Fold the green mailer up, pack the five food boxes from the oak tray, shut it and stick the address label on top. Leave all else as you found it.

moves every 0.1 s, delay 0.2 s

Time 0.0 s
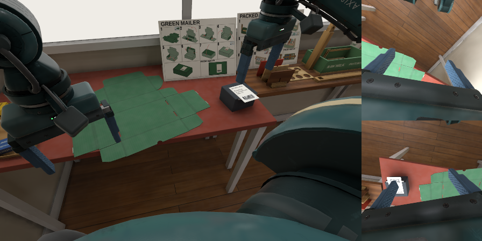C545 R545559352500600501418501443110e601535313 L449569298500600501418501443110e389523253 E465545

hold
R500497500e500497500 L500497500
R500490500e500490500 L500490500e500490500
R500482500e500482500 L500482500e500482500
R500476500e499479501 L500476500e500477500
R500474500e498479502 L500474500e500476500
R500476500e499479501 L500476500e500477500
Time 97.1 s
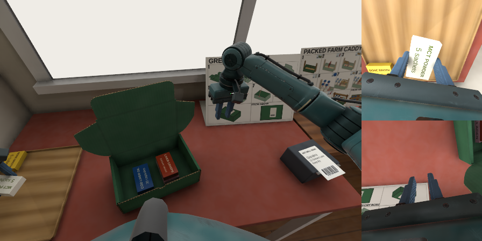C544 R533603361500600500403500477026e583565308 L364623308499600500494500400052e360542237 E492544

L552489484499516499500e499497500
L552490485500516499500e500496504
L552490488500517500500
L552492493500517500500
L552494503499517499500
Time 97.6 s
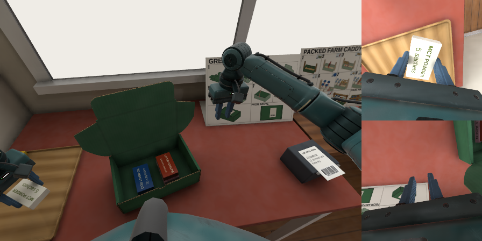C544 R532603361500600500403500477026e583565308 L390618300500600500465500406052e360541234 E492544

L552497512499516499500
L551499519500516500500e515497555
L550500522500516500500e520496556
L549500522500516499500e525498554
L550500522500516499500
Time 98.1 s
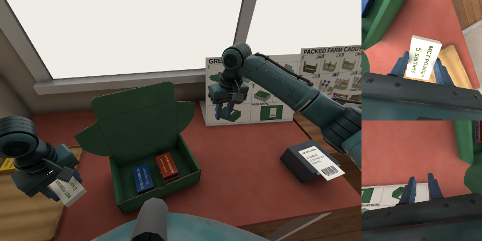C544 R533603361500600500403500477026e583565308 L420615303499600500436499423052e364541254 E492544

L550500522501516500500
L550499522501517500500
L549500522500517500500
L548502522500516499500e540502537
L541514518500513499500e535505529
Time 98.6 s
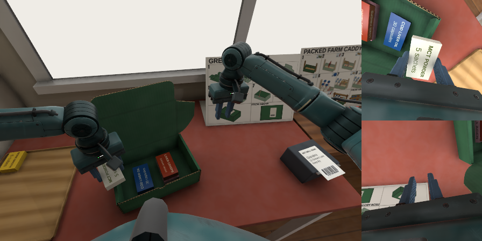C544 R533603361500600500403500477026e583565308 L446615315499600500417499445052e379541280 E492544

L530526514501509499500
L516539507501505500500
L505543503
L499533499
L499516499
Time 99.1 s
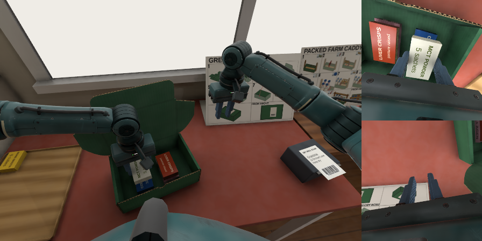C544 R533602361500600500403500477026e583565308 L463627322500600500408500460052e397546294 E492544

L499507500500500500500
L499506500
L500504500
hold
hold
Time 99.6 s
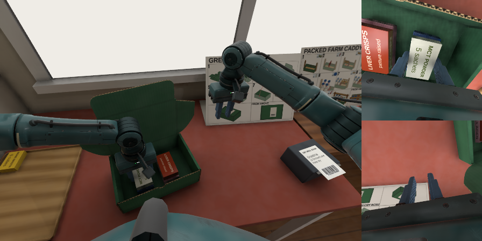C544 R533602361500600500403500477026e583565308 L462634322500600500408500460052e398552294 E492544

hold
L500501500500500499515
hold
hold
hold
L500488500
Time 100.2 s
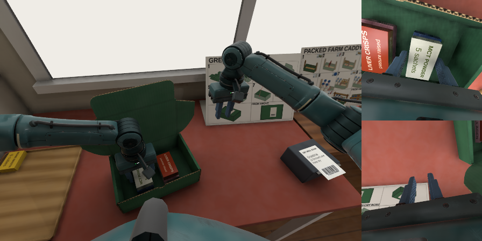C544 R533602361500600500403500477026e583565308 L462635322500600500408500460067e398552294 E492544

L500467500
L495453499e491473497
L488452498500501501500e486471493
L475462495e476475485
L462476492501502500500
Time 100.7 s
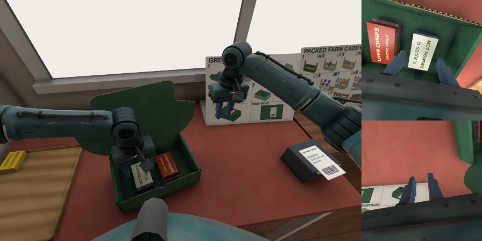C544 R533603361500600500403500477026e583565308 L462624321500600501408501460067e395546293 E492544

L452485489501502500503
L449488489502503501500
L449489489
L449489489501502501500e468492457
L449488489501503501500
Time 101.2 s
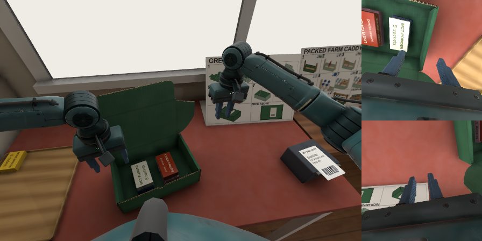C544 R533603361500600500403500477026e584565308 L445611318500600502407501463070e379538279 E492544

L449489489502503501500
L450489489502503501500
L450488490502502501500
L449491492501502501500
L448496497501503501500
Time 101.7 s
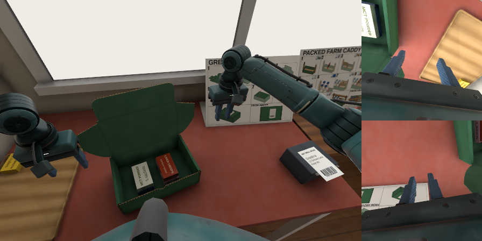C544 R533605361500600500403500477026e584566308 L415606312499600506405501468070e364538255 E492544

L449503506502503501500
L451511515502502501500
L453517520502502501500
L455519523502503501500
L456519524502503501500
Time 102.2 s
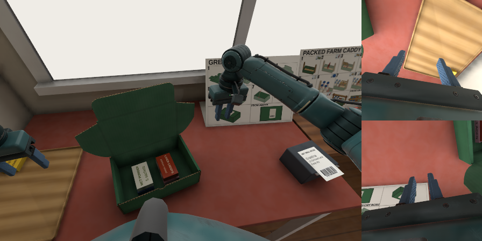C544 R533604361500600500403500477026e583566308 L389606313498600510404501473070e360539239 E492544

L456519524502503501500
L456519524502502501500
L455519524502502501500e504503521
L456519524503503501500e506503525
L456518525503503501500
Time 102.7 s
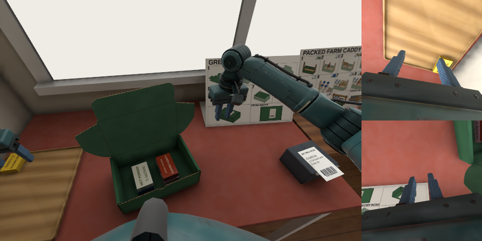C544 R533604361500600500403500477026e583566308 L365616325498599512403500477070e361542245 E492544

L457518524502502501500
L459518523502502501500
L466515519502502501500
L481509512
L494503505
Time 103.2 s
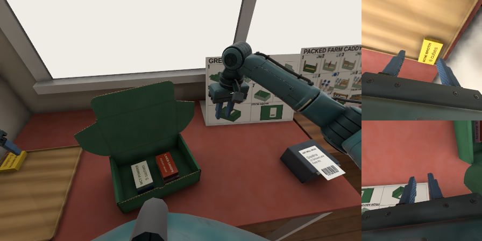C544 R533603361500600500403500477026e584565308 L343624336498599516402501482070e366545260 E492544

hold
hold
hold
L501514498500500500497
L501527497
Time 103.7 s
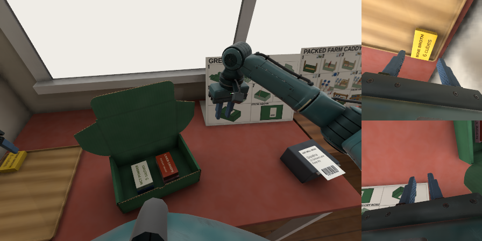C544 R533603361500600500403500477026e583565308 L338626339497598517402500483070e369548265 E492544

L501533498
L500527500
L500517500
L500508500
hold
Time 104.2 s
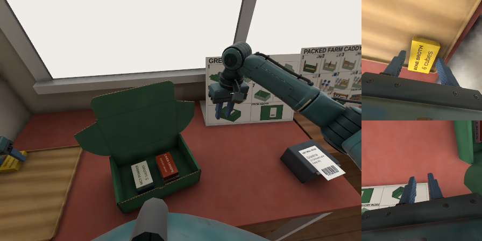C544 R533603361500600500403500477026e583565308 L338638338497599517402500483067e372555268 E492544

L500501500
L500501500500500500460
L500501500500500500460
L500500500500500500460
L500500500500500500490
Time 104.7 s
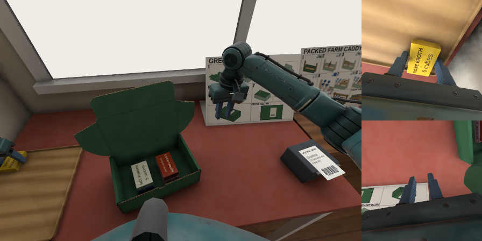C544 R533603361500600500403500477026e583565308 L338640339497598517402500483053e373556268 E492544

L500500500500500500490
L500500500500500500490
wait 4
L501482500
L503463499e487474485
L511454493e482465474
L522457486500499500500e480470467
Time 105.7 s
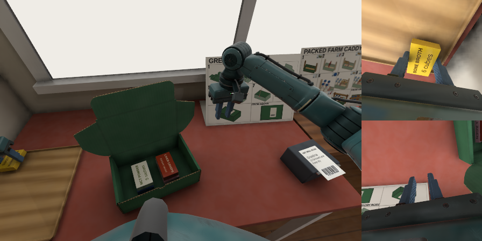C544 R533603361500600500403500477026e584565308 L338635339497598517402500483051e372555267 E492544

L530461482500498500500e482476462
L534462480
L536461480499498499500
L536462479499498499500
L535462480499498499500
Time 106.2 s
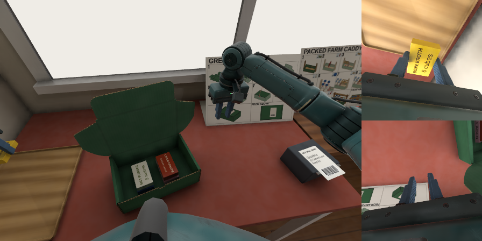C544 R533603361500600500403500477026e583565308 L351613331496598518402499481051e363540251 E492544

L535462480500498500500
L535462480500498500500
L536463480499498500500
L538465481499498499500
L541469483499498499500
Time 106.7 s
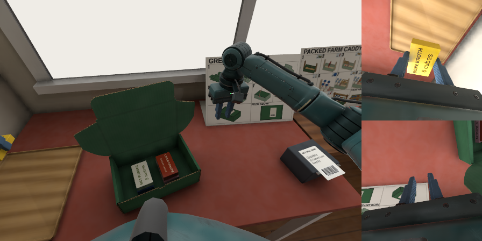C544 R533603361500600500403500477026e583565308 L369594320495598518403499477051e360537237 E492544

L547478487500498499500
L552488492500498500500e502491513
L555495496499498500500
L556498497499498500500
L556500497499498499500
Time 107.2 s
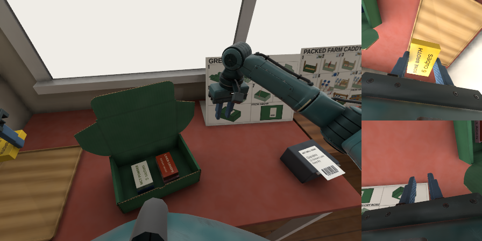C544 R533603361500600500403500477026e583565308 L393582313494598517404499473051e360535236 E492544

L555500497500498499500
L555500498500498499500e514485539
L555501498500498500500
L555503499500498500500
L554507502500498499500
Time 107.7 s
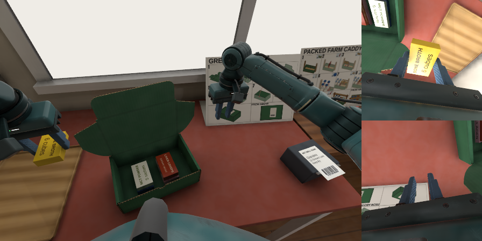C544 R533603361500600500403500477026e584565308 L422582311494598516405499470051e365529254 E492544

L550515508500498499500
L546523514500498500500
L544528518500498500500e536507543
L542530519501498499500e538509538
L541530519501498499500e539512534
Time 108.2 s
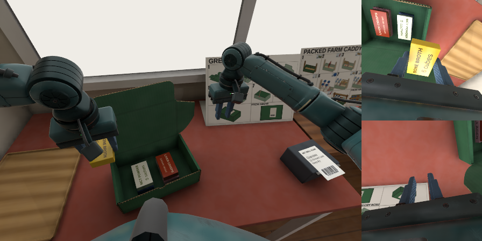C544 R533603361500600500403500477026e583565308 L448590315493599516406499466051e380526279 E492544

L541530519501498500500e540514531
L542530520501498500500
L541531520
L539532520501498499500
L535535518
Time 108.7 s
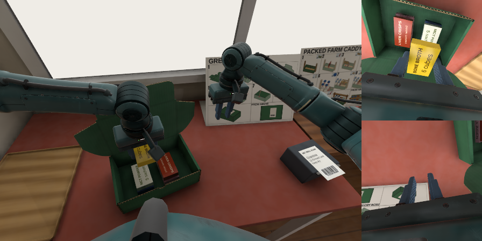C544 R533603361500600500403500477026e583565308 L468604324493598516407499462051e401533296 E492544

L523542511500499500500
L510545505e518524504
L501533502
L498516501
L499508500
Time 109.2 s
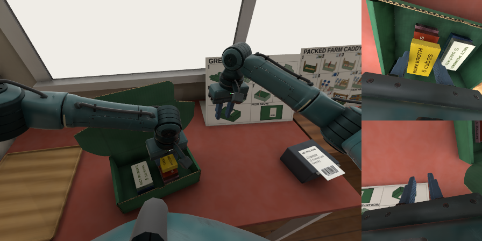C544 R533603361500600500403500477026e583565308 L483626330493599515408499460051e418546303 E492544

L499506500
L500504500
hold
hold
L499501501500500500515
hold
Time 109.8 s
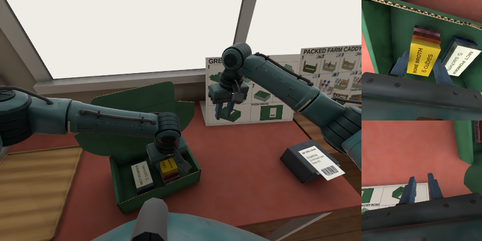C544 R533603361500600500403500477026e583565308 L483629330493599516408500460051e419549303 E492544

hold
L500500500
L500489500
L500469500
L501461501501504500500
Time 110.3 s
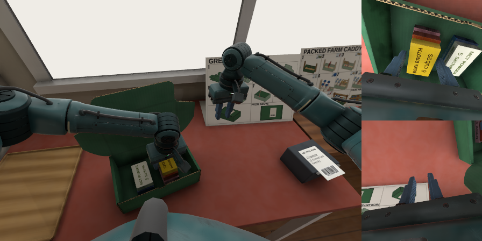C544 R533603361500600500403500477026e583565308 L483630331493599516408500460066e419549303 E492544

L501471501503511499500e492480499
L501486501504518498500
L501494501504523497500
L502498501505525497478
L503500501505526496500
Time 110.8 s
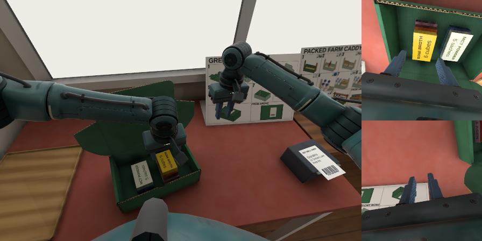C544 R533603361500600500403500477026e583565308 L483616331497598520403503474066e415540302 E492544

L503501500505526496500
L502500500505525497500e485498494
L502500500505525497500
L503499501505526496500
L503500500505526496500
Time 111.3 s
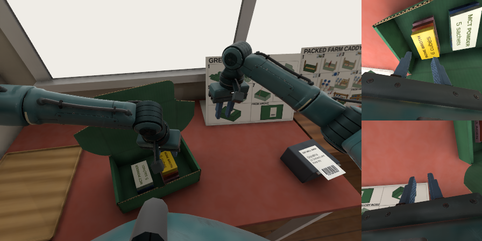C544 R533603361500600500403500477026e584565308 L484616331514595527402509520044e407540300 E492544

L503499499506525497500e488497495
L502500499505520498500
L501500500502510499500
hold
hold
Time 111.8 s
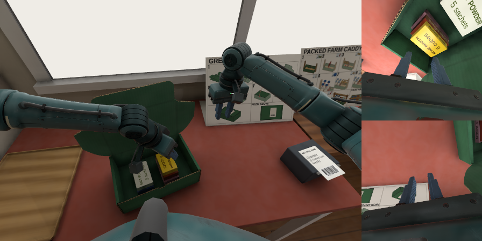C544 R533603361500600500403500477026e584565308 L486615331530592526419509558044e401540297 E492544

hold
B498498502
B494493508
B489485516
B483478523
B479472530
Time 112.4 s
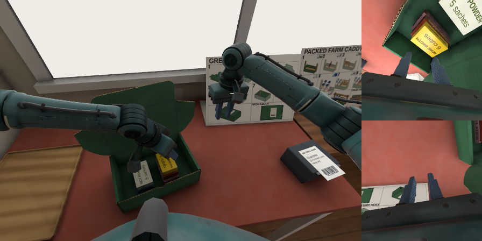C544 R533603361500600500403500477026e584565308 L486616331531592525422510562044e401540296 E492544

B476467535
B474465537
B474465537
B475467535
B478471532
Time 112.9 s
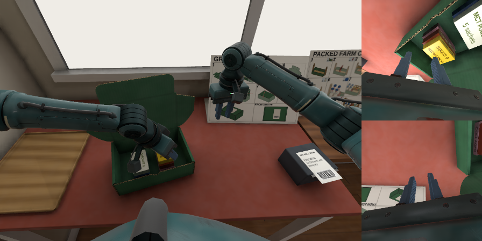C544 R533603361500600500403500477026e583565308 L486616331531592525422510562044e401540297 E492544

B482476526
B487483519
B493491510
hold
hold
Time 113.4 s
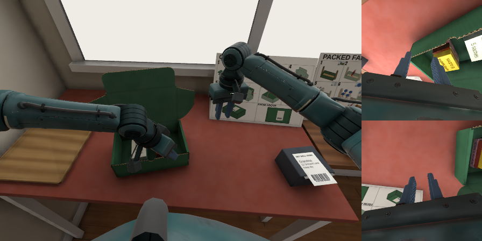C544 R532603361500600500403500477026e583565309 L486615331531592525422509562044e401540297 E492544

hold
hold
hold
R495496507503488504518 L480493502501504499500
R489493514505477509500 L460485504502508499500
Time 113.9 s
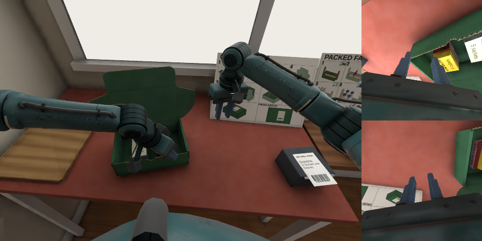C544 R533603361500600500403500477026e583565308 L486616331531592525422510562044e401540297 E492544

R486490516506471511500 L449481505502511498500
R486490516506471511500 L451481505502511498500
R487490516507471511500 L451481505502511499500
R487490516507471511500 L451482505502511499500e468494466
R486489515507471510500 L450482505502511499500e473496467
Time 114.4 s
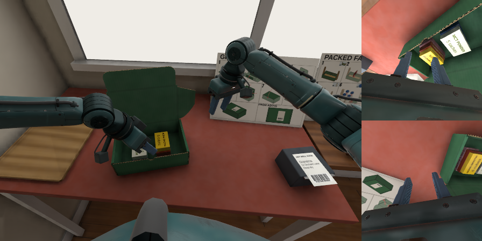C544 R528600367485599505418491443044e583564309 L468609333537590524431509572044e385537285 E492544

R486490515506471510500 L451482505502510499500e477499469
R487490515506471511500 L451482505502511499500e481501472
R488489515507471511500 L451482505502511498500
R488490514507471511500 L451483505502511498500
R487490514507471511500 L451483506502511499500
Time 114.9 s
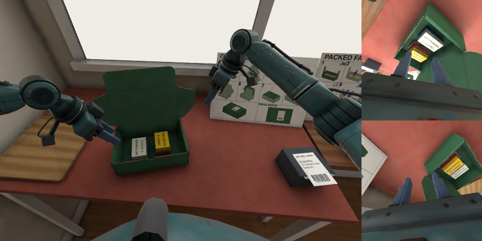C544 R521594375464593503460487409044e578562312 L442599336542588519446507584044e371536269 E492544

R487489514507471511500 L453482512502511499500
R489491512506473509500 L458484520502512499500
R493493508504483506500 L470490533503512499500
R497498503502493502500 L484496545503512499500e524501541
L493499549502511499500e533500549
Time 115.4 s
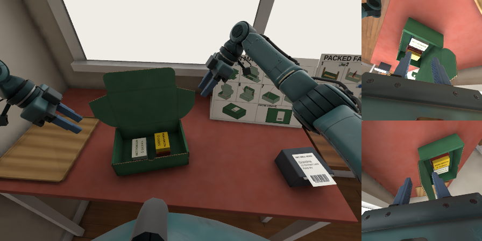C544 R515590381450586492508495400044e566556317 L419591340548587514462506592044e367537262 E492544

R501501500 L497499549502510499500
L498500534502506500500
L500501515
L500501503501500501500
hold
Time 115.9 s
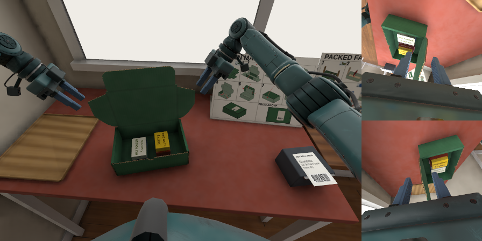C544 R514588382448585488518498402044e564554318 L412588363553584507482503598044e383538283 E492544

hold
hold
hold
R501500501 L500500501
hold
R500500501
